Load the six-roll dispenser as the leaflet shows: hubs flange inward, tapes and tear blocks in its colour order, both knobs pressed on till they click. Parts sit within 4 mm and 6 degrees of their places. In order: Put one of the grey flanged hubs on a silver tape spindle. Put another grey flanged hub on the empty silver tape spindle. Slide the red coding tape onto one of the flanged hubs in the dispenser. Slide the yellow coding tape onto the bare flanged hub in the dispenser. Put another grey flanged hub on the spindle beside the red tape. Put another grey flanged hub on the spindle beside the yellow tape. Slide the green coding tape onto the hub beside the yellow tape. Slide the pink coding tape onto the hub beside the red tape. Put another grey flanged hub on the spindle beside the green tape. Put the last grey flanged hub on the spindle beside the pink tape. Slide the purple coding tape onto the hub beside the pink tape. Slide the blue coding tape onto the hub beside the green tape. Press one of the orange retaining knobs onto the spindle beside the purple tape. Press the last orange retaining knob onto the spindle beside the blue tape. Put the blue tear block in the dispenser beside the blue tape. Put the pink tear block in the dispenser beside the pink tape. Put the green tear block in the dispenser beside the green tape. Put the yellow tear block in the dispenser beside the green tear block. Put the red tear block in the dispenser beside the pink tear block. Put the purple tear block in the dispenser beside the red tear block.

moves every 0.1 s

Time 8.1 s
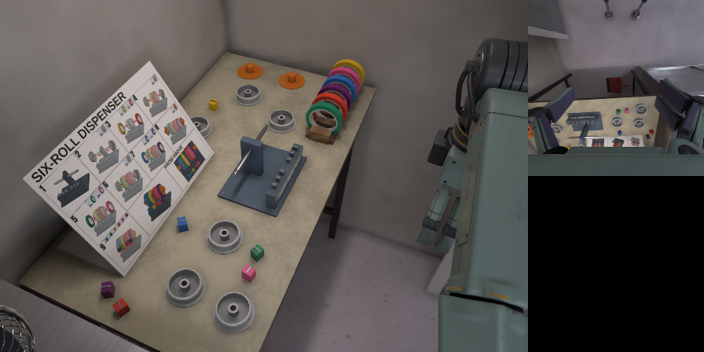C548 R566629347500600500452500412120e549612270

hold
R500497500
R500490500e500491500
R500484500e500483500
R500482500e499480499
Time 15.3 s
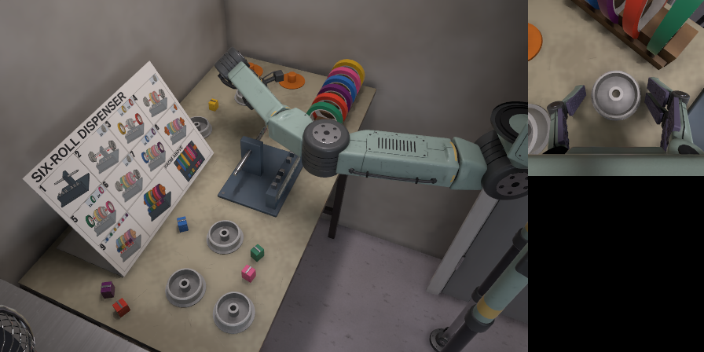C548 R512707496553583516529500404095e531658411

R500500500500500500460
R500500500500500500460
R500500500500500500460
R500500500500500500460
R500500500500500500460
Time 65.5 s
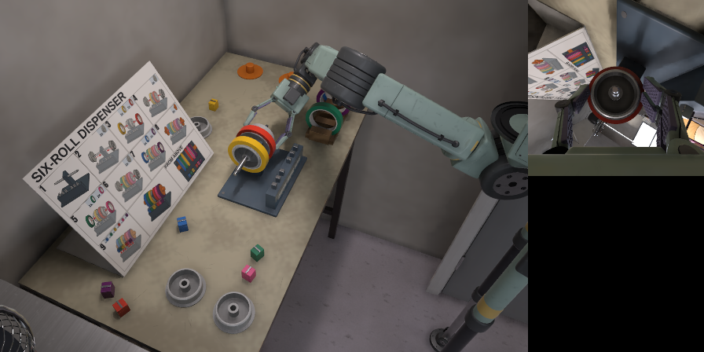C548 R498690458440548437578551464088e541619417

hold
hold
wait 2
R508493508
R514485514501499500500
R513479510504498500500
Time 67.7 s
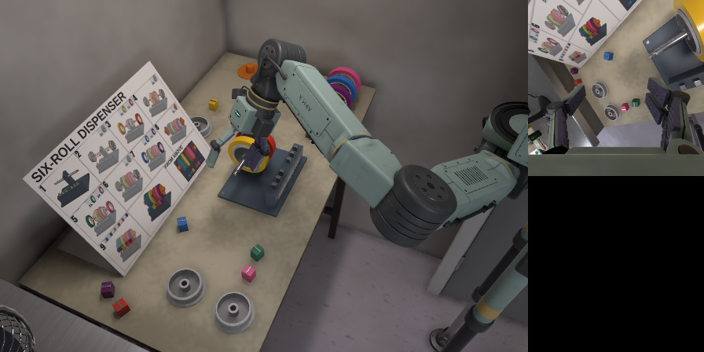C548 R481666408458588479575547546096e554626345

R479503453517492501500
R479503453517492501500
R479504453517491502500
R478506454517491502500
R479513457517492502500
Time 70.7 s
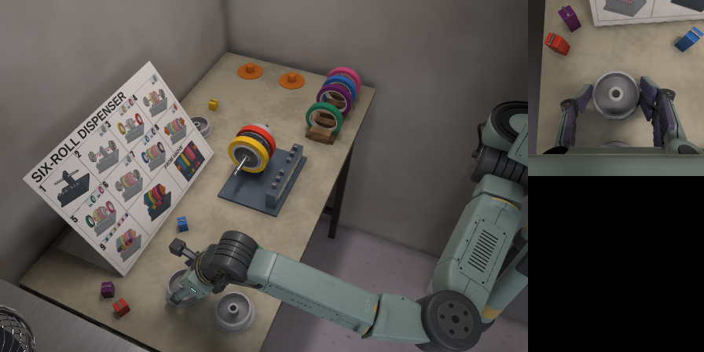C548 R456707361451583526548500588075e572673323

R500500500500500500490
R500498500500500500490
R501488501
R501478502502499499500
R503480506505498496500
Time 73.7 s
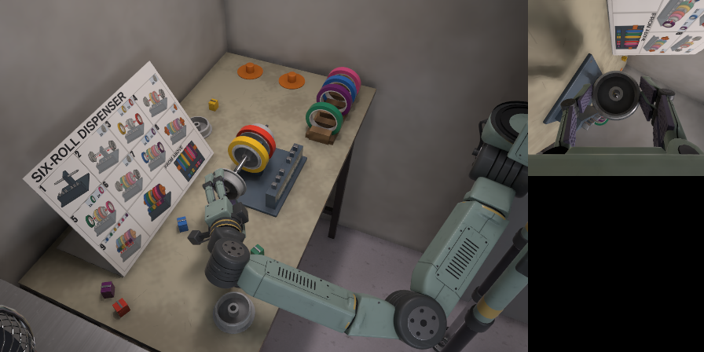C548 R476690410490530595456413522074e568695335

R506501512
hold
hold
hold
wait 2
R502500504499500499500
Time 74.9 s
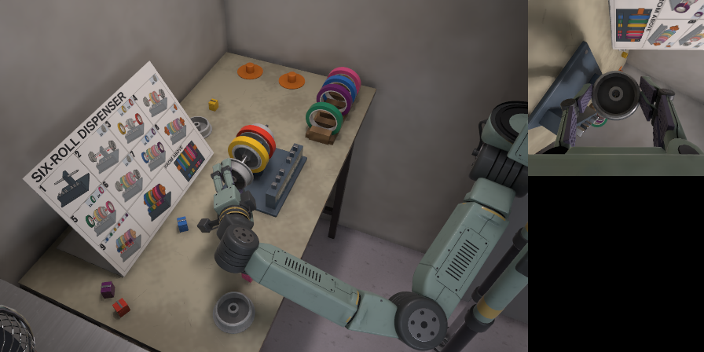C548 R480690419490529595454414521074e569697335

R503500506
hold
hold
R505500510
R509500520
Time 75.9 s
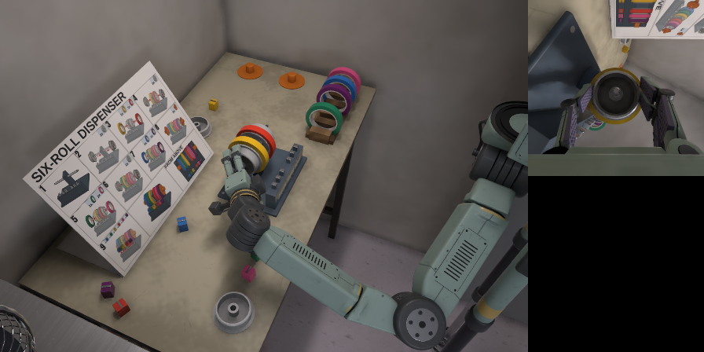C548 R485691430490528595454414521074e570699336

hold
hold
hold
hold
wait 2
R501495487
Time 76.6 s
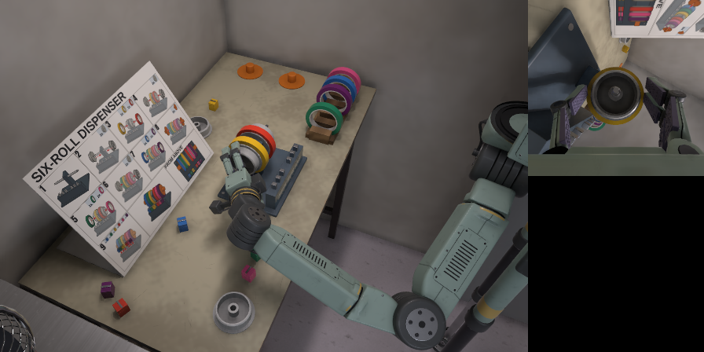C548 R485690431490528595454414521090e570699336

R503489476499500500500
R503478478496499498500
R503468490492497495500
R504458500488496493500
R507453506486495492529e485442488
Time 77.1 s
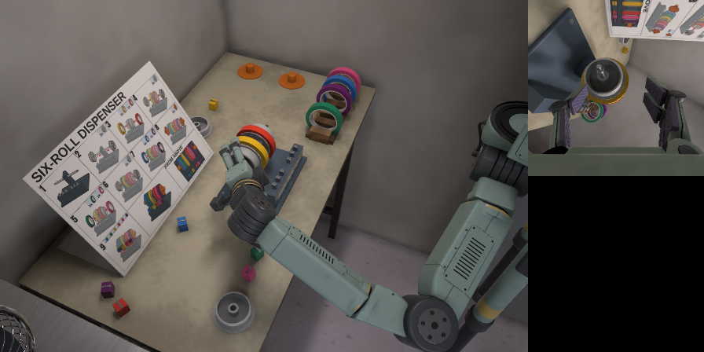C548 R487677424489539591448419528090e569686329

R514458514485494492500e487442492
R521468522484493492500
R529482531484494492500
R535493538485494491500
R538499541485494491500
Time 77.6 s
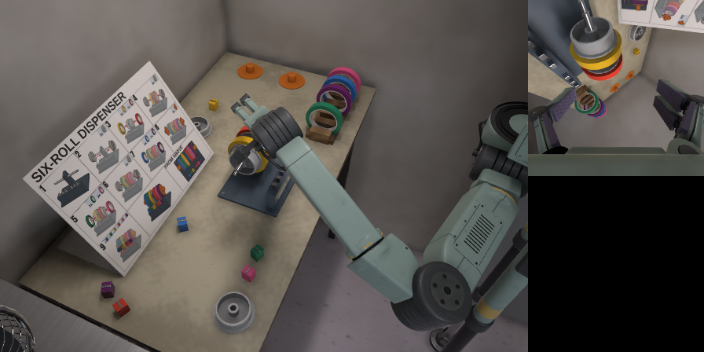C548 R499663437487565575433439542119e563655328

R538500540485494492500
R539501541485494492500
R538501541485494491500
R538501540486494491500
R539500540486494491500e478466545
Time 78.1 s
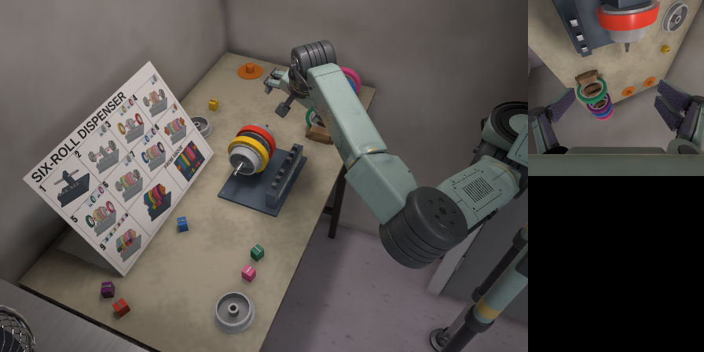C548 R519664458492585553420463547119e556627342

R540500541485494492500e470484553
R537501540485495492500e469492557
R532505535487495492500e473498556
R527511528488495493500e480499549
R520526519487495493500e485501542
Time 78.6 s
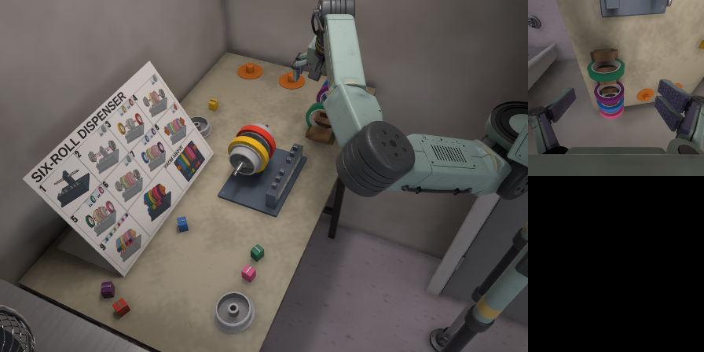C548 R536665476500595531412485545119e542622370

R512537512488495493500e489503533
R506539506491497495500
R502533502496498497500
R501519500
R501507500500500500500
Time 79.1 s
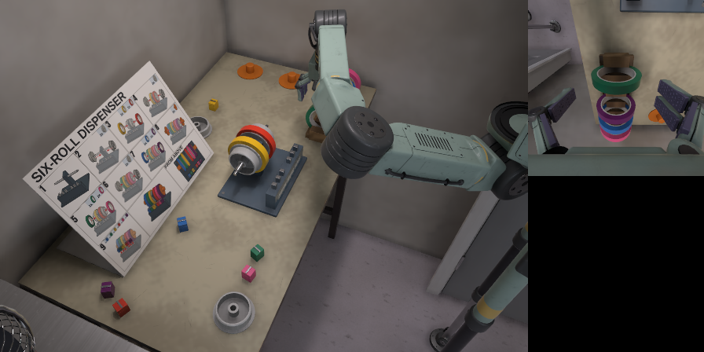C548 R541682481507598516409500541119e538625380

R500500500
hold
R499501500
R499510500
R499521500
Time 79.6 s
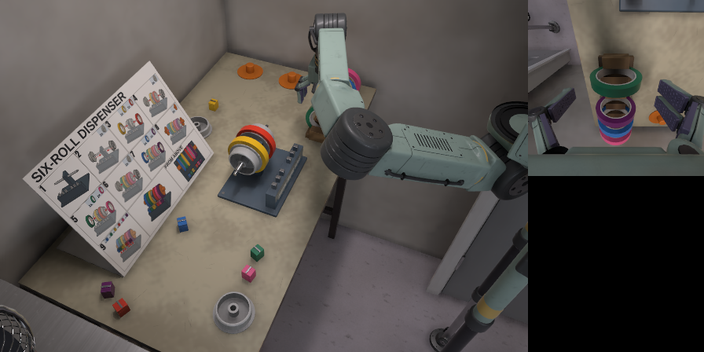C548 R541684481507598516409500541119e538625380

R500527500
R500526500
R500522500
R499519500
R500517500
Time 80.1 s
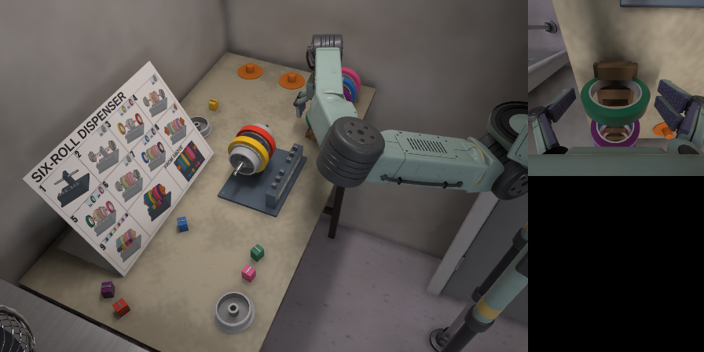C548 R541698481507598516409500541119e536630381

R500514500
R500508500
R500503500
hold
R500500499500500500460
R500500499500500500460
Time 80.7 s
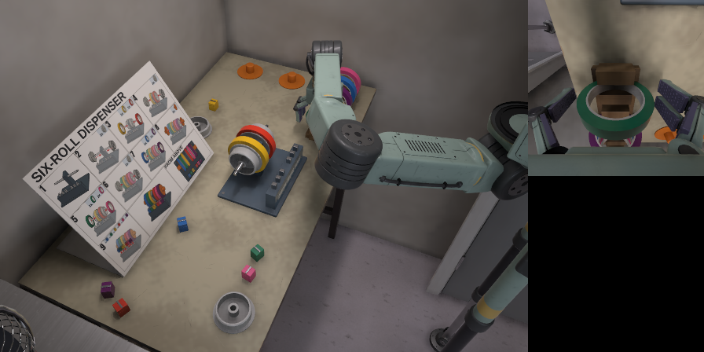C548 R541701481507598516409500541119e535632381

R500500500500500500460
R500500500500500500460
R500500500500500500460
R500500500500500500490
R500500500500500500490
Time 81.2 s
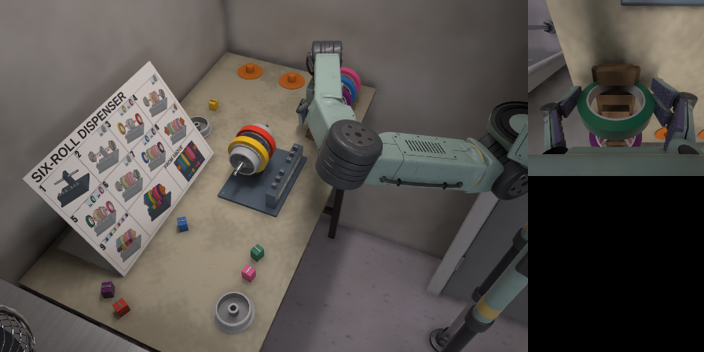C548 R541701480507598516409500541104e535632381

R500500500500500500490
R500492500
R500478500
R499466500
R498460500e505487499
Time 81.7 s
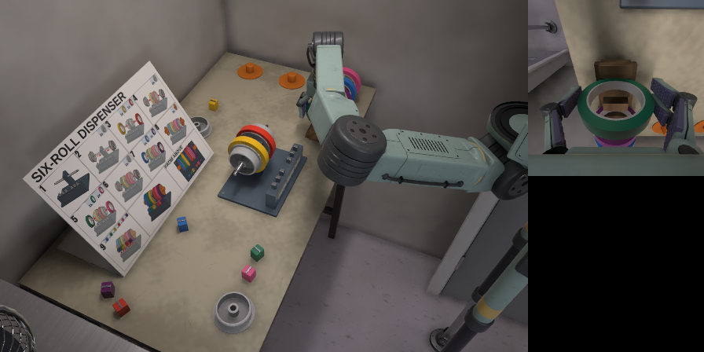C548 R541695480507598516409500541104e537628380

R495455498
R491451496
R486450493
R482453488
R475463480
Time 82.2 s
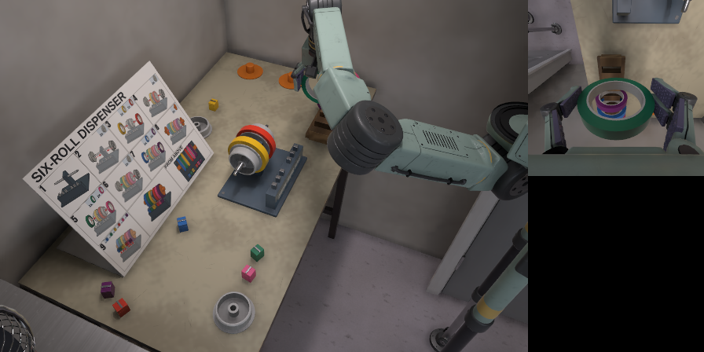C548 R536670478507598516409500541104e541620378

R470478471
R465490464e503507477
R463497460
R463501458
R463503458
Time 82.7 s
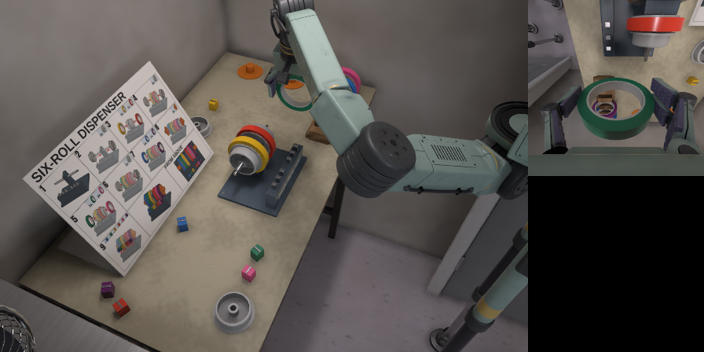C548 R517662459508598517409500541104e543622366

R462503458
R463502459
R463502457
R463502458
R463502459e502508491
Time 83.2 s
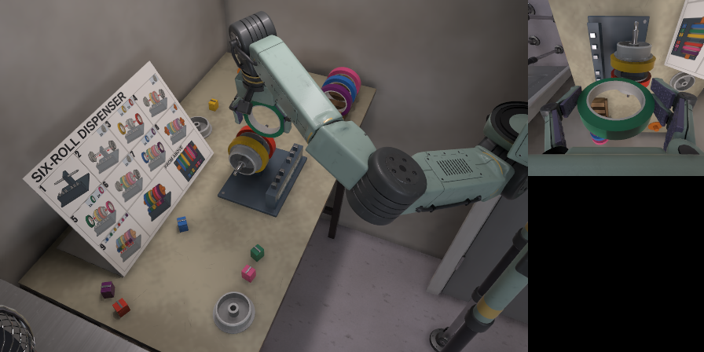C548 R499663439508598517409500541104e546626357

R463503458e500509494
R465507460
R470515466
R476527475
R484540485
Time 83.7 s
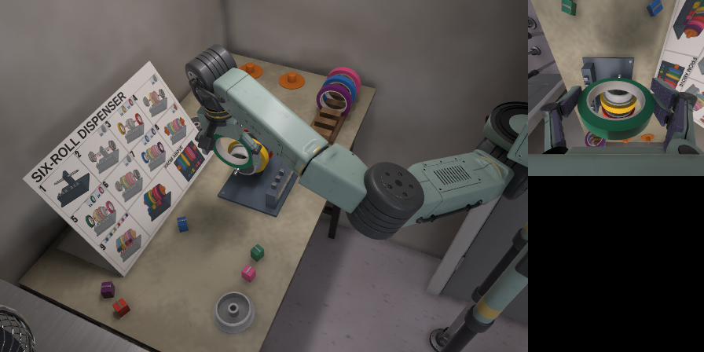C548 R481669417508598516409500541104e545632354

R492546493
R497545498
R501538506
R506526516
R510514522
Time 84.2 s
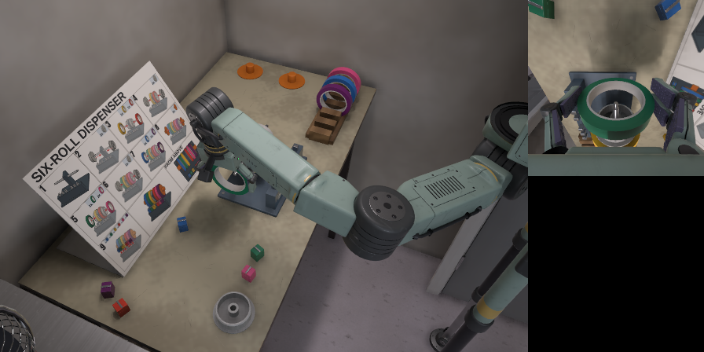C548 R479690418507598516409500541104e544642352

R511506523
R508502518
R504500509
hold
hold
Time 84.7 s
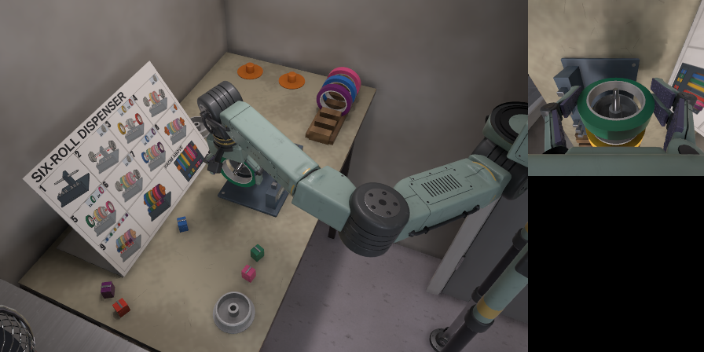C548 R483692425507598516409500541104e543642353

hold
R502500504
R504500509
R505500511
R505500511
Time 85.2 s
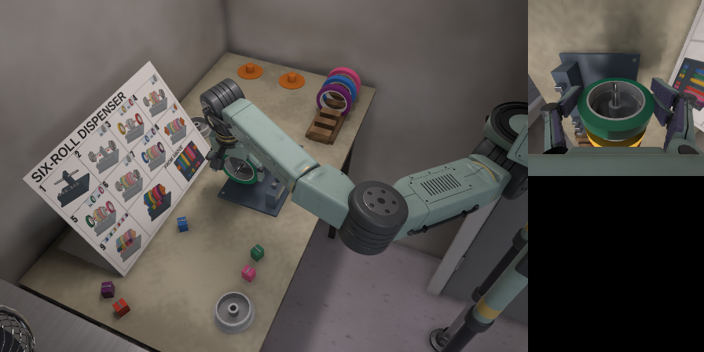C548 R484692428507598516409500541104e543642354

R505500511
R505500510
R503499506
hold
hold
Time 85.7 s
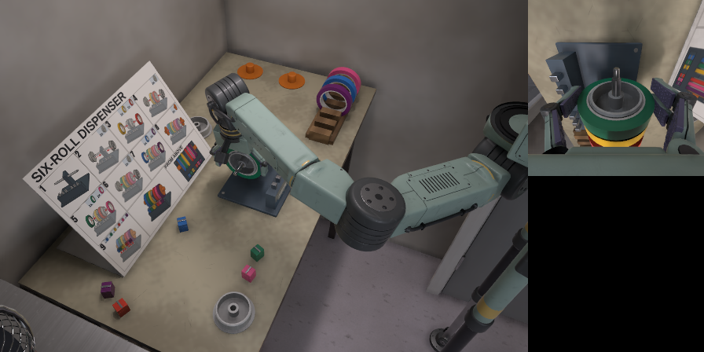C548 R486692432507598516409500541104e542642356

hold
R500500500500500500513
hold
hold
hold
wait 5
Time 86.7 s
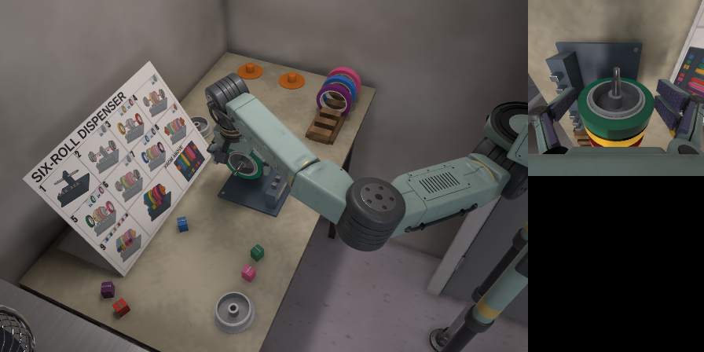C548 R486692432507598516409500541117e542642356

hold
R500498500
R499486498
R499472497500501500500
R502468501500504500500e500488505
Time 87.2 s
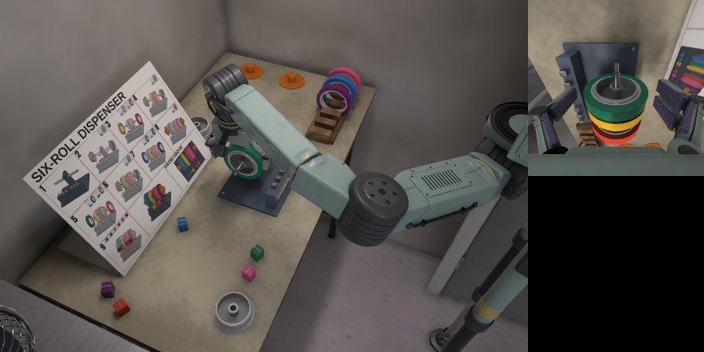C548 R486684431507598516409500542117e542639356

R506474507500508501500e499492506
R510481515501513502500
R515484521501516503500
R517486523501518503500
R518486525501519503500
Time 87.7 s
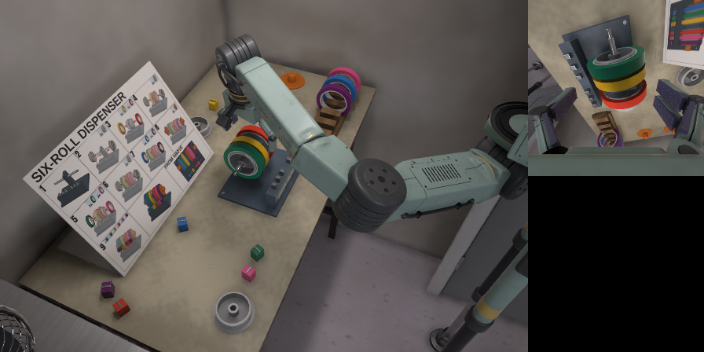C548 R492674441507599516424495565117e541635360

R517487524502519503500
R518488524502519503500
R517489523502518503500
R517490523501518503500
R517492522501519503500
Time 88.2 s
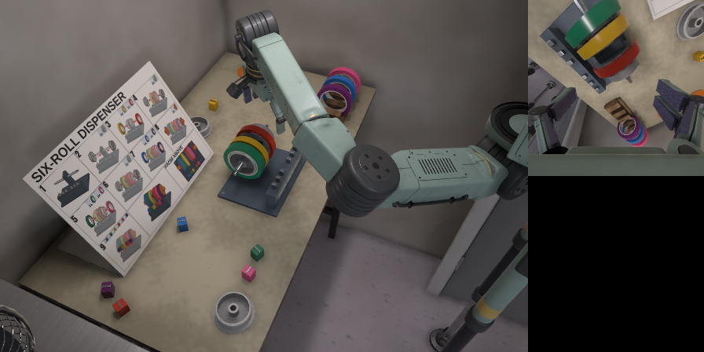C548 R502668453507599516451489586117e539633366

R517493522502519503500
R516495521502518503500
R516497520502519503500
R515499519501519503500
R515500518501519503500
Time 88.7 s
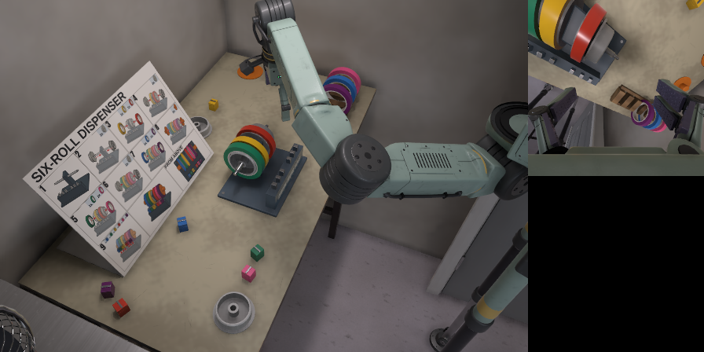C548 R509666463506598516481485597117e537633373

R515501518502518502500
R514502517502518502500
R514502516502519503500
R514501516502519503500
R514501516501519503500
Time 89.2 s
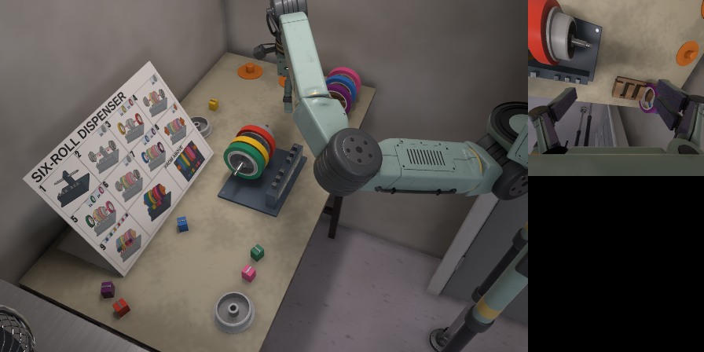C548 R518667473507598517520482596117e535635379

R513501516501519503500
R513502516502518503500
R513502516502518503500e496507513
R513502516502518503500e496507514
R513501516501519503500
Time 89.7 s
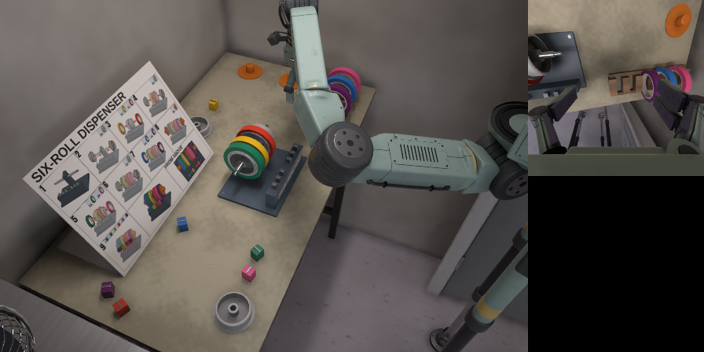C548 R525668481507598517552482584117e533637386

R514501516501519503500
R513502515502519503500
R513502515502518503500
R514502516502519503500
R515501517501519503500
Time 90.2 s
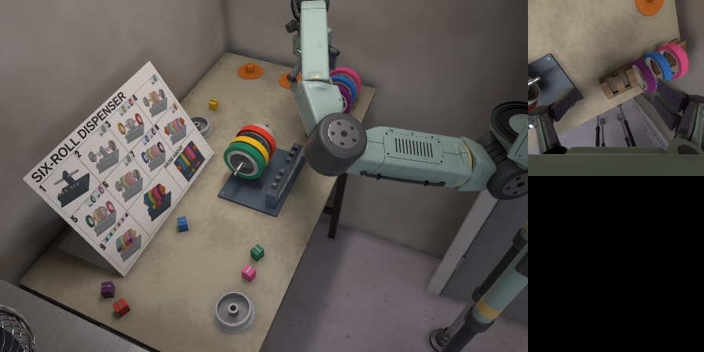C548 R531669489508598517576483563117e532638393

R514501517501518503500
R514501517502518503500
R514502517502518503500
R516503519502519503500
R517504521501519503500
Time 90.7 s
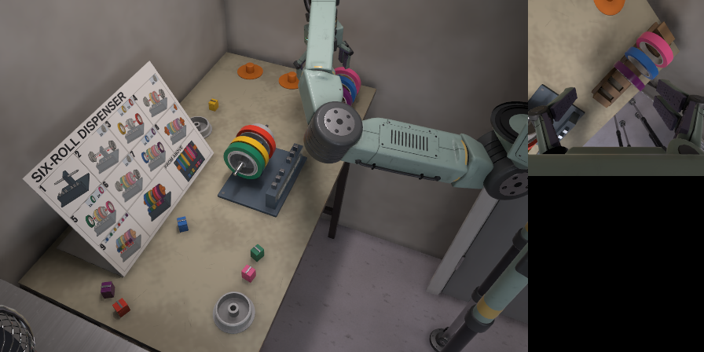C548 R539670498508598517594487533117e532639403

R518504521501519503500
R518504522502519503500
R519505523502518503500
R519507525502518503500
R520507525501518503500
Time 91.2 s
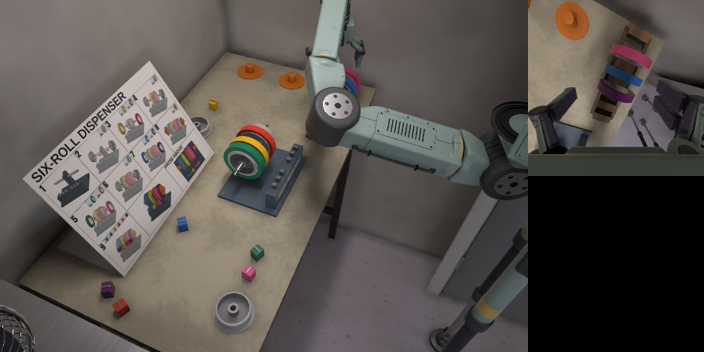C548 R550673512508598516600493495117e533640415

R520507524501519504500
R521507525502519504500
R520507525502518503500
R518507523502516503500
R514507518501512502500
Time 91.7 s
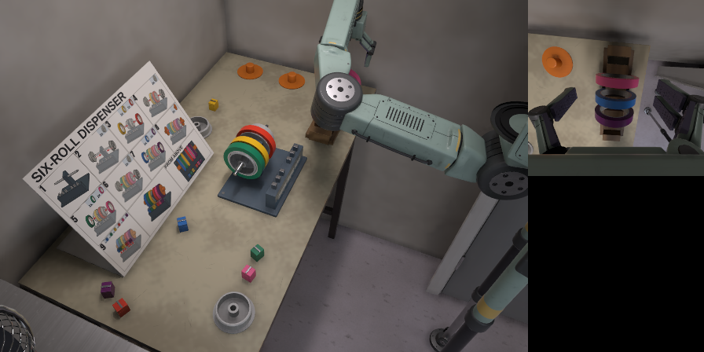C548 R560677524507598516593499464117e537641429

R510513511501508501500e503510513
R505518505501504501500
R501514502
hold
hold
hold
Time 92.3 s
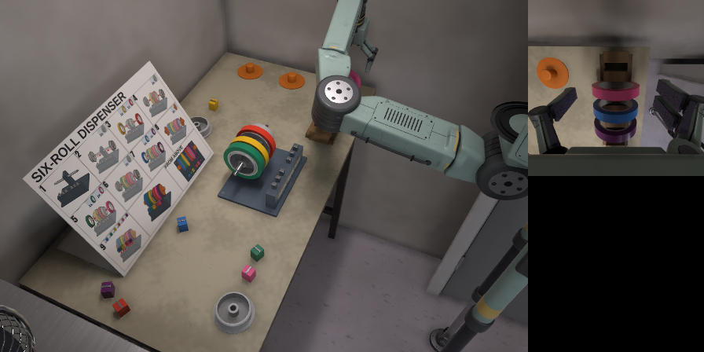C548 R562682526507598516591500459117e537645432

R499510500
R499521500
R499528500
R500527499
R500523499
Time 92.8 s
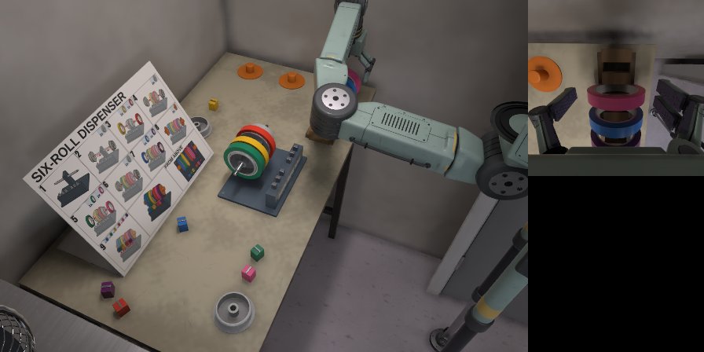C548 R562692526507598516591500459117e536650430

R500519499499500500500
R500517500
R500515501
R500510500
hold
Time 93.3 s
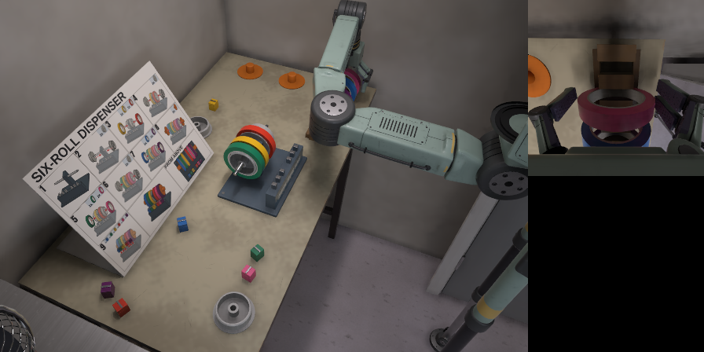C548 R561700526507599515591500459117e536654430

hold
R500499500500500500460
R500499500500500500460
R500500500500500500460
R500500500500500500460
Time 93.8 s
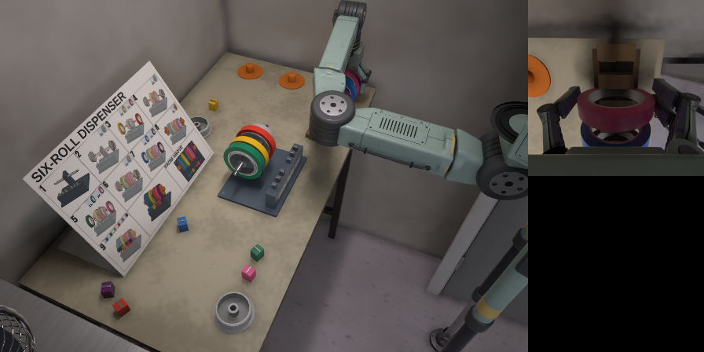C548 R562700526507599515591500459107e536654430

R500500500500500500460
R500500500500500500490
R500500500500500500490
R500500500500500500490
R500498500
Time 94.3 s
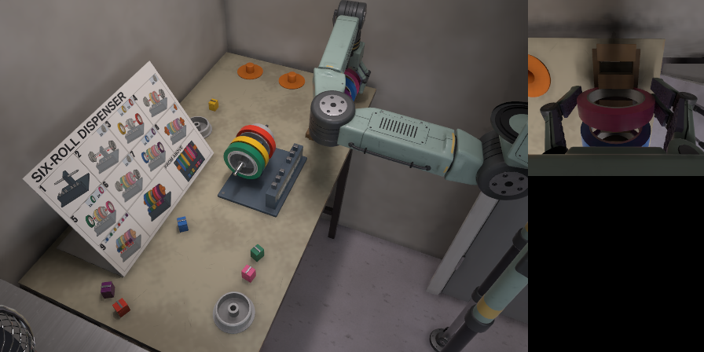C548 R562700526507599515591500459104e536654430

R500486500
R500472500501500500500
R499463500
R496460500
R490456499
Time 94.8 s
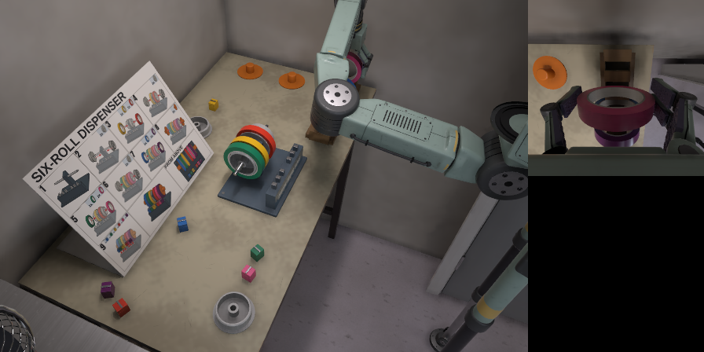C548 R560684526507598516591500459104e537647431

R485456498
R480465492
R476477486
R471493476e492502478
R466504468e488511468
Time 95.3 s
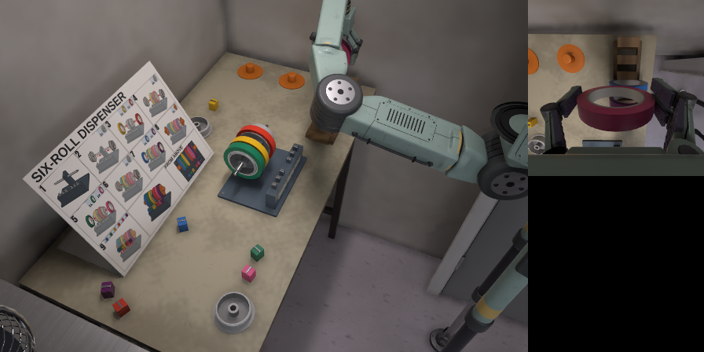C548 R550671520507598516591500459104e536640425

R463511463e487514462
R463512462e490510462
R463513462e492512463
R464514462e494513466
R464514463e496512466
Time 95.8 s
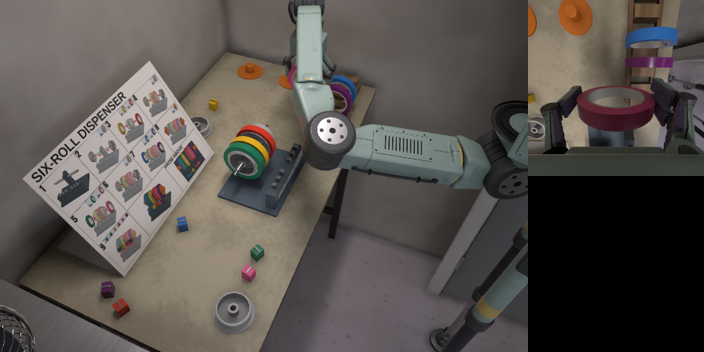C548 R530677500507598517591500459104e531647405

R464515463e498512466
R464515463e499511469
R464517463e501509468
R464517463e502510470
R466516464
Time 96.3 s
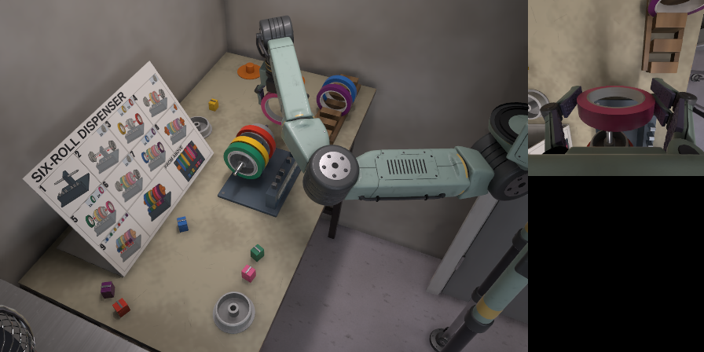C548 R511686481507598516591500459104e531653388

R473513466
R480513468
R486508474
R490503479
R494500488
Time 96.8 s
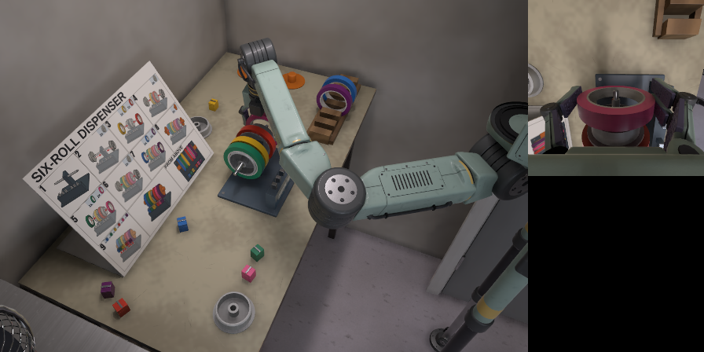C548 R501691465507598516591500459104e533657377

hold
R500500500
hold
R500499499
R498499495
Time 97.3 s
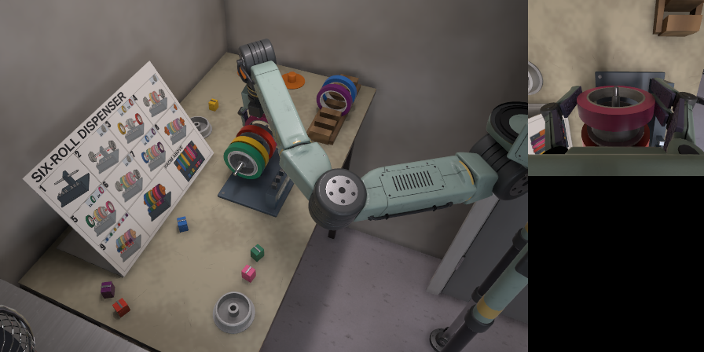C548 R500691464507598516591500459104e533657376

R496500491499501500500
R495500489
R495500489
R495499489
R496499490e502495493
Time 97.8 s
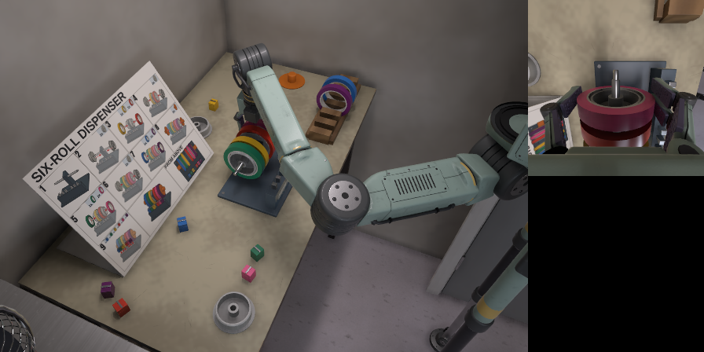C548 R498691458507599515591500458104e534657373

R498500494e502495494
R499500498e501496497
hold
hold
hold
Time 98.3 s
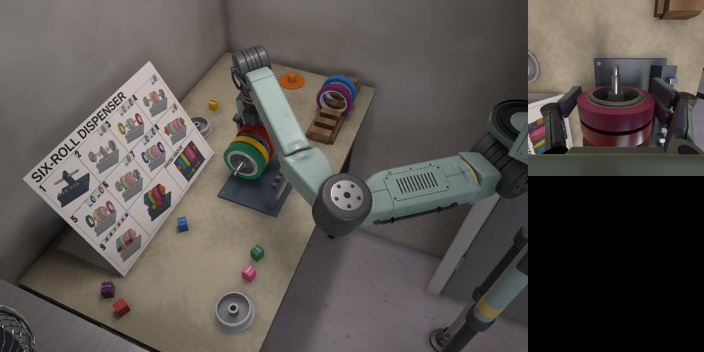C548 R497691457507599515591500458104e534655371

hold
R500500500500500500513
hold
hold
hold
hold
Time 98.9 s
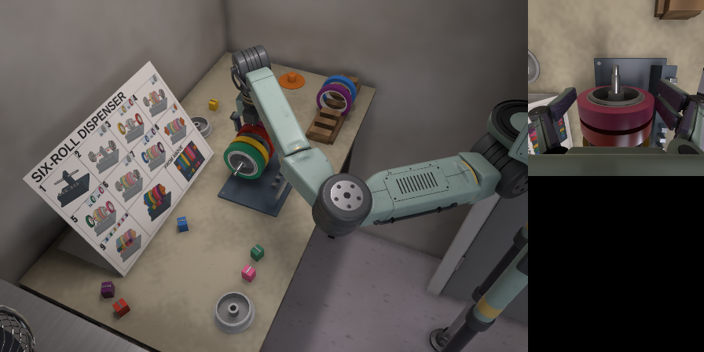C548 R497691457507599515591500458117e534655371

hold
R500491498
R498477496e502480497
R496469489501499500500e504470493
R494472479502497500500
